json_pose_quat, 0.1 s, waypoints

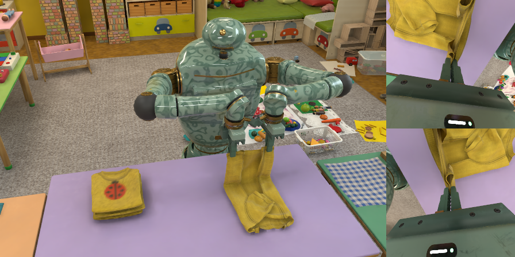R 472 -59 907, 0 0 -100, 100 0 0, 4. L 475 81 907, 1 -1 -100, -100 -1 -1, 4. Base. Camera 1423 -425 1683, -81 19 -55, 23 97 -1
{"right": {"position": [0.472, -0.059, 0.907], "rotation": [0.003, -0.706, -0.708, 0.001], "gripper": 0.004}, "left": {"position": [0.475, 0.081, 0.907], "rotation": [0.001, 0.709, -0.705, 0.007], "gripper": 0.004}, "base": [0.000, 0.000, 0.000]}

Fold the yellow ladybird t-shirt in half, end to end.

{"right": {"position": [0.471, -0.060, 0.907], "gripper": 0.000}, "left": {"position": [0.474, 0.081, 0.907], "gripper": 0.000}, "base": [0.029, 0.000, 0.000]}
